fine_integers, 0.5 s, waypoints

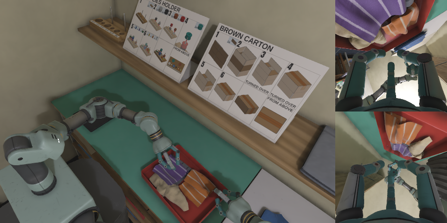R 500 -367 189, 29 79 -54, -94 34 -1, 35, tips 0 -26 147, 22 13 146, -22 12 146. L 482 -124 138, -4 -77 -63, 100 -8 4, 30, tips 0 24 146, 20 -11 145, -19 -11 146. Base. Camera 47 -437 1043, 53 46 -71, 70 -71 6
50027,-36693,18904,-12863,18186,6954,3502,0,-2570,14680,2184,1264,14644,-2237,1245,14648,48249,-12410,13829,17763,16073,-8022,3027,0,2410,14576,1969,-1137,14543,-1948,-1138,14564,0,0,0

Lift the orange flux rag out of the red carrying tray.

50024,-36732,18892,-12885,18172,6958,3517,0,-2579,14678,2190,1278,14640,-2254,1243,14643,48877,-15459,12384,21228,15665,-5156,2516,0,2044,14581,1655,-977,14578,-1658,-968,14596,-1,1,-4
